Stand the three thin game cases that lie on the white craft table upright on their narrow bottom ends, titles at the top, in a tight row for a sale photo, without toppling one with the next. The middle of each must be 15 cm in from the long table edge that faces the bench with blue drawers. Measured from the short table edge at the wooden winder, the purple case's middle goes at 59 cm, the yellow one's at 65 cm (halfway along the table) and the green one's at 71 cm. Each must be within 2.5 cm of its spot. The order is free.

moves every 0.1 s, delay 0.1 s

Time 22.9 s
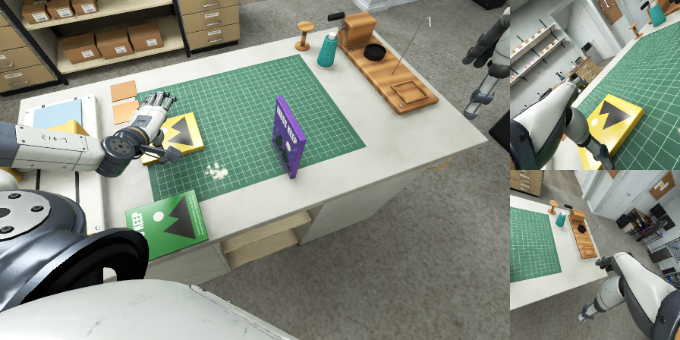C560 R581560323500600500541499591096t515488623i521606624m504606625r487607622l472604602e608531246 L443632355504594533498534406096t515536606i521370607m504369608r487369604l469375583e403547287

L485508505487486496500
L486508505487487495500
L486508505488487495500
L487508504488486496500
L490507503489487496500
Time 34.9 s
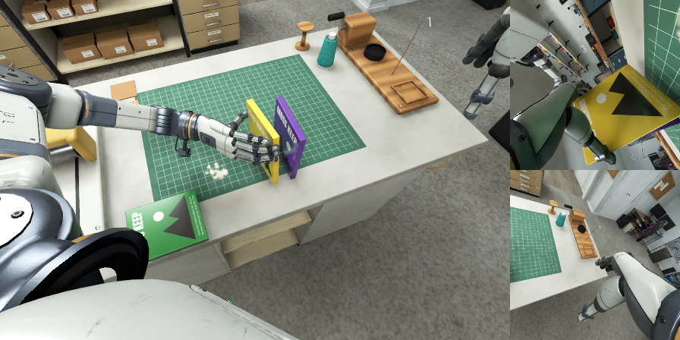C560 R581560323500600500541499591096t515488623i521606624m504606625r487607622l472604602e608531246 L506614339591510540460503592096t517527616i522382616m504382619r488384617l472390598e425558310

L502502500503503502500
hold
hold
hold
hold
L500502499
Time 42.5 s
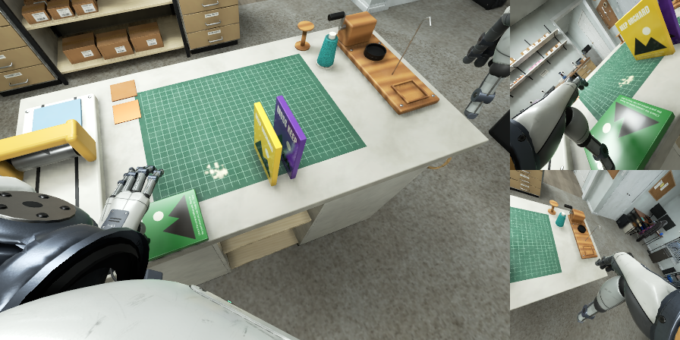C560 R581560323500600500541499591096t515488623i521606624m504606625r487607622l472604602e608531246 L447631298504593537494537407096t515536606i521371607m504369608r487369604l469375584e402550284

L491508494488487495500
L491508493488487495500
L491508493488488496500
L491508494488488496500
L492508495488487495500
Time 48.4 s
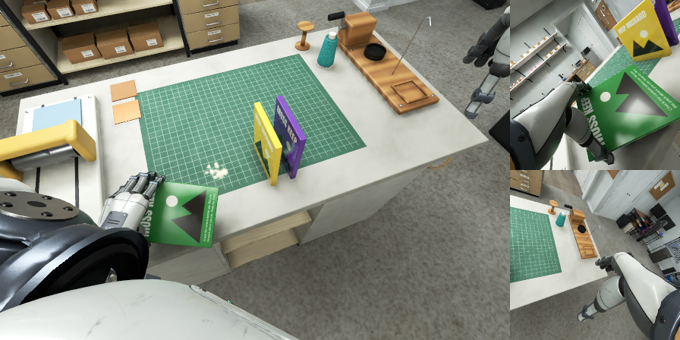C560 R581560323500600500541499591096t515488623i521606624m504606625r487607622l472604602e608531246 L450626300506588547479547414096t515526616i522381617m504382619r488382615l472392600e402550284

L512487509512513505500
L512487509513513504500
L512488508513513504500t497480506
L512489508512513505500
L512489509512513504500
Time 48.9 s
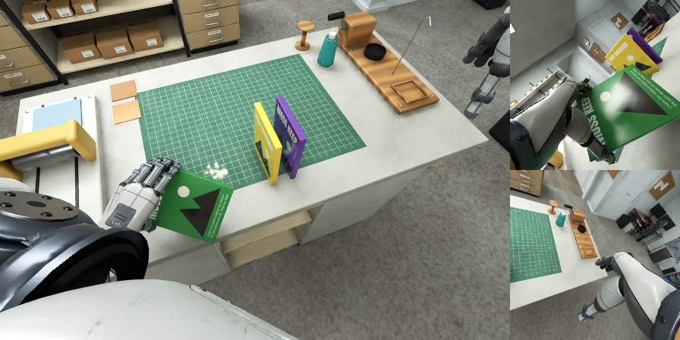C560 R581560323500600500541499591096t515488623i521606624m504606625r487607622l472604602e608531246 L456620305511577563457561433096t516526616i521381617m504382619r487382615l472392600e401549283

L512488509512514504500
L512488509512513504500
L512489509513513504500t495482506i500521507r500509504
L512489509513513505500
L512490509512513505500
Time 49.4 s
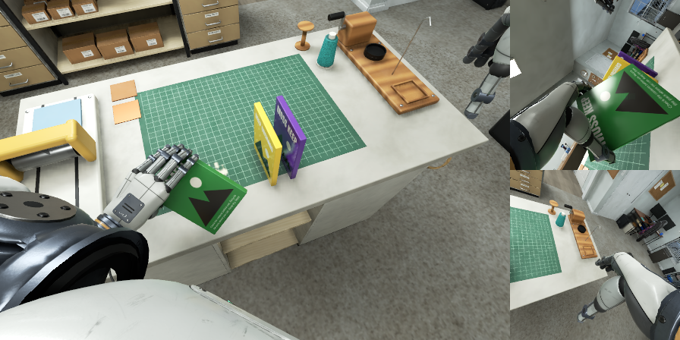C560 R581560323500600500541499591096t515488623i521606624m504606625r487607622l472604602e608531246 L463613310523562576438569463096t516526616i521381617m504382619r487382615l472392600e401546282

L513491510512513504500
L513491510512514504500t496482506m501513503r500510504
L512491510512514504500
L512492509512513504500
L512492509513513504500
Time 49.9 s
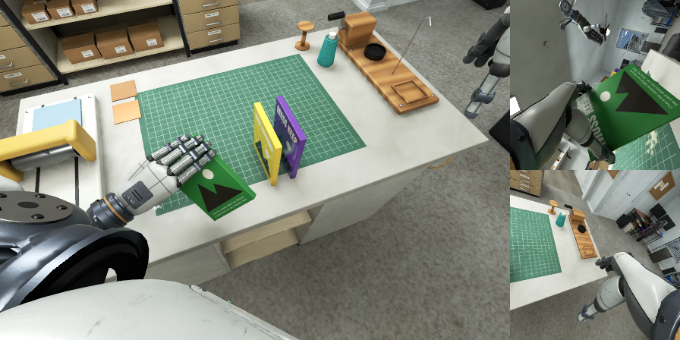C560 R581560323500600500541499591096t515488623i521606624m504606625r487607622l472604602e608531246 L471608316540544580426567499096t516526616i522381617m504382619r487383616l472392600e400544282

L512493510513513504500t495483505r500511504
L512494510512513505500
L512495510512513505500
L512496510512513504500
L512498510512514504500
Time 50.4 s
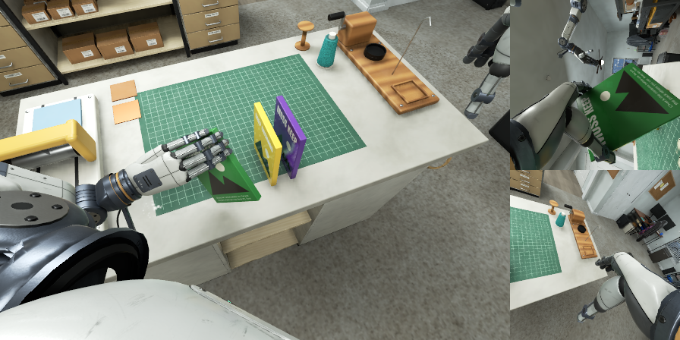C560 R581560323500600500541499591096t515488623i521606624m504606625r487607622l472604602e608531246 L477605321555531578424557530096t516526616i522381617m504382619r487383616l472392600e401544283

L511499510512513504500
L511500510512513505500
L512501509512513504500
L511503509512513504500
L511504510512513505500
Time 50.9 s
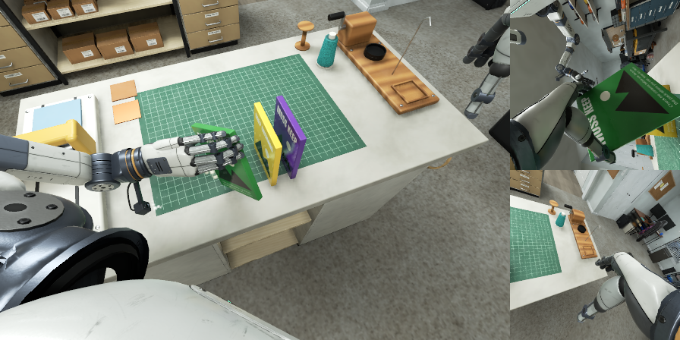C560 R581560323500600500541499591096t515488623i521606624m504606625r487607622l472604602e608531246 L484605326571519568432540561096t517526616i522381617m504382619r487383616l472392600e403549287

L510505510512513505500t493483505i500522507r501512504
L510506510513513505500
L510507509512513504500
L508507507510511504500
L507506506509509504500e510504513
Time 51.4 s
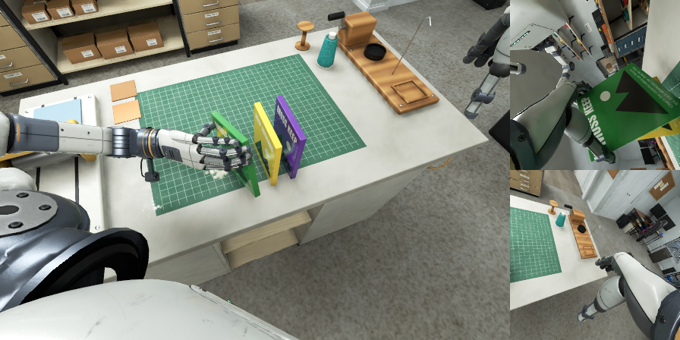C560 R581560323500600500541499591096t515488623i521606624m504606625r487607622l472604602e608531246 L490608331584513552446519582096t516526616i522381617m505382619r488383616l472392600e408554294

L506505506509509503500e512499516
L506506506509510503500e517495522
L506508507510511504500e519493522
L505506506508508504500e516495518
L503504504506505503500e511497512
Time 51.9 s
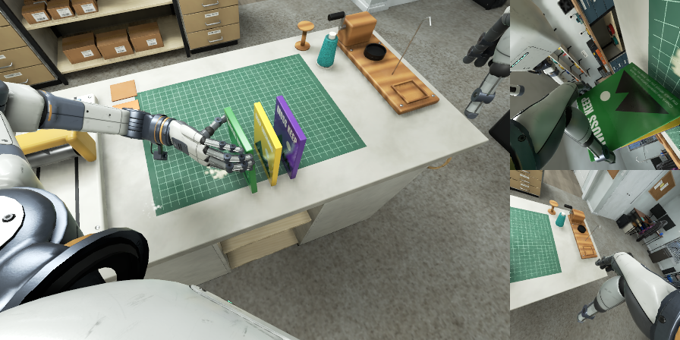C560 R581560323500600500541499591096t515488623i521606624m504606625r487607622l472604602e608531246 L493612333592511538462501592096t516526616i522381617m505382619r488383616l472392600e416553304

L502501502503503501500
hold
hold
Lm501514503r501513505
hold
L498501499500499502500
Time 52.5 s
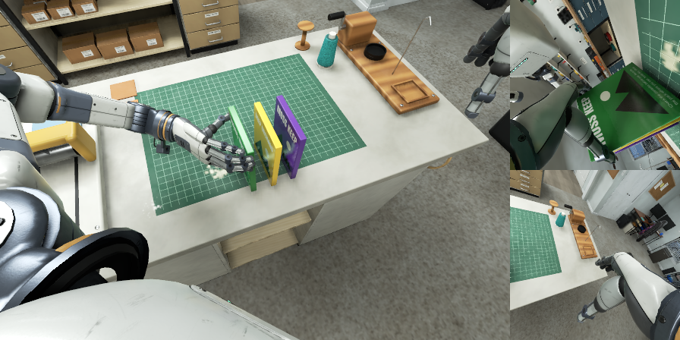C560 R581560323500600500541499591096t515488623i521606624m504606625r487607622l472604602e608531246 L494612334593511536464498593096t516526616i522381617m505382619r488383616l472392600e418552306

L497502498500499504500i500523507r501514505e497494498
L498503499e501496501
L500503500
L501504500
L500503500
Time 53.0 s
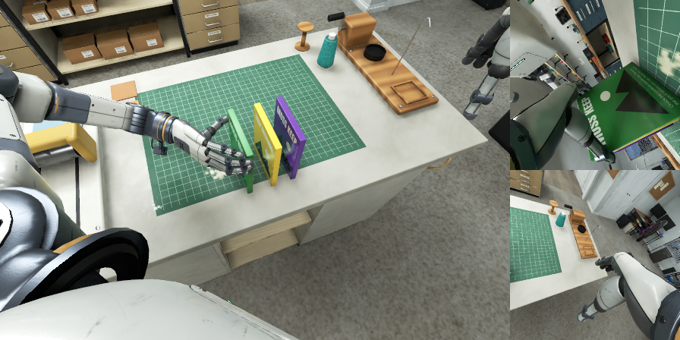C560 R581561323500600500541500591096t515488623i521606624m504606625r487607622l472604602e608531246 L493614333592514537463497593096t516526616i522381617m505382619r488383616l472392600e418552306

L500503500
L500504500r500515505
L500500500
hold
hold
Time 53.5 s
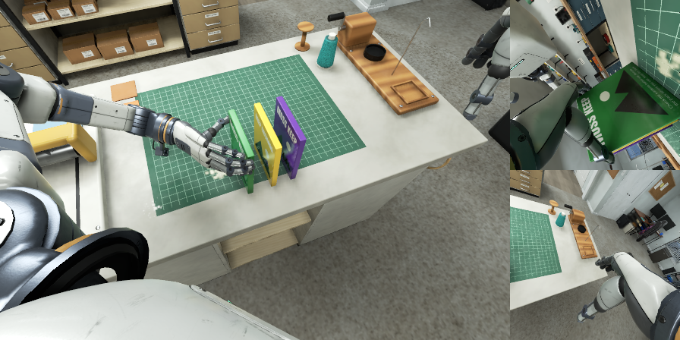C560 R581561323500600500541499591096t515488623i521606624m504606625r487607622l472604602e608531246 L493615333592514537463497593096t515526616i522381617m505382619r488383616l472392600e418552306

R500500500
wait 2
Lt499492504i500511505m500507502r500507503
Lt499500500i500500501m500500501r500500501
Lt498502498i500498498m500498498r500498498l500498498
Lt499503497i500496496m500496496r500497497l500496497
Lt500507494i500493494m500490491r500491491l499486487
Lt501509491i500490491m500491492r500487489l498484484
Lt501506494i499493494m500493493r500491492l498488487
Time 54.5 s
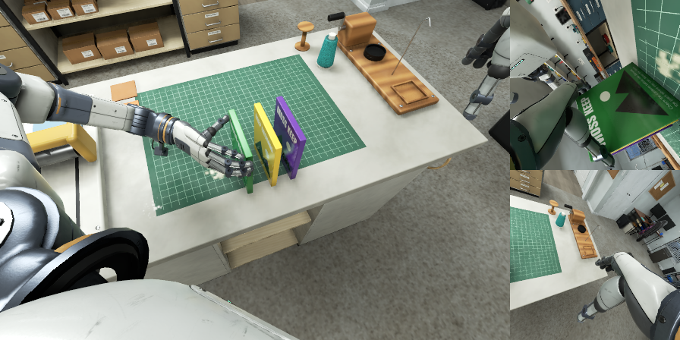C560 R581561323500600500541499591096t515488623i521606624m504606625r487607622l472604602e608531246 L493615333592514537463497593096t515532611i522375612m505374613r487375610l471383593e418552306

Lt500503496
hold
Lm499500500
hold
Li500501500
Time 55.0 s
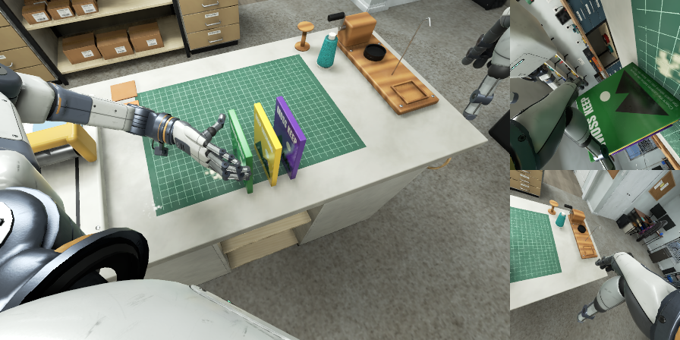C560 R581561323500600500541499591096t515488623i521606624m504606625r487607622l472604602e608531246 L493615333592514537463497593096t515537606i521370607m504370608r487369604l470377586e418552306

hold
hold
L497499499
L492499497
L485498495e493495494
L479497493e493492495
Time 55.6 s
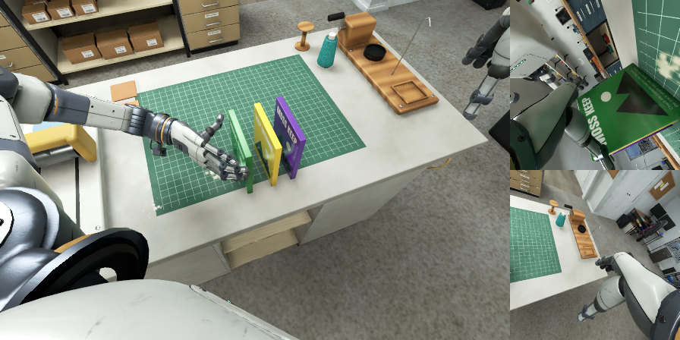C560 R581561323500600500541499591096t515488623i521606624m504606625r487607622l472604602e608531246 L491614332592514537463497593096t515537606i521371607m504370608r487369604l470377586e416551304

L474496491e491490493
L474497491e490493491
L483499494e494495494
Le499498499
L500500500
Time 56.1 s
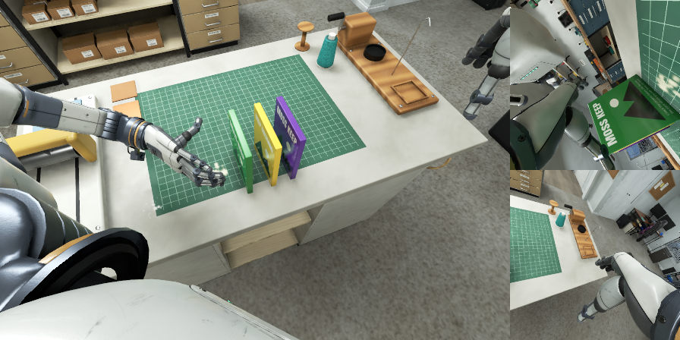C560 R581561323500600501541499591096t515488623i521606624m504606625r487607622l472604602e609531246 L479613328592514537463497593096t515537606i521371607m504370608r487369604l470377585e413547301

hold
hold
hold
hold
hold
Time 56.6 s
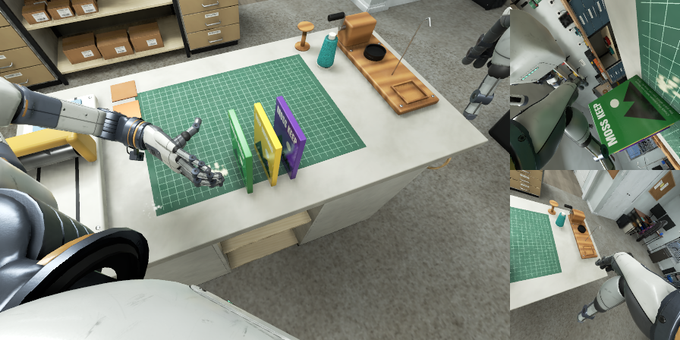C560 R581561323500600500541499591096t515488623i521606624m504606625r487607622l472604602e608531246 L480613328592514537463497593096t515537606i521371607m504370608r487369604l470376585e413547301

hold
hold
hold
hold
hold
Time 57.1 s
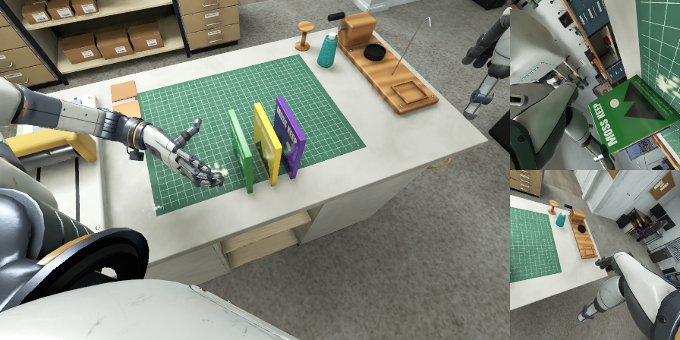C560 R581561323500600500541499591096t515488623i521606624m504606625r487607622l472604602e608531246 L480613328592514537463497593096t515537606i521371607m504370608r487369604l470376585e413547301

done
